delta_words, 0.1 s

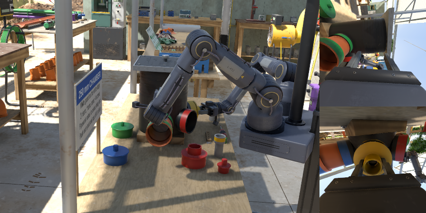R 220 645 1987, -90 0 -44, 44 1 -90, 52. L 20 465 1595, 8 0 100, 17 -99 -1, 69. Base. Camera 1420, 1 30 95, 100 -4 0

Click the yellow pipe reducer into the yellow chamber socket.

R right 2 down 1 away 1 tipaway 0 close 10 L right 0 B500500499
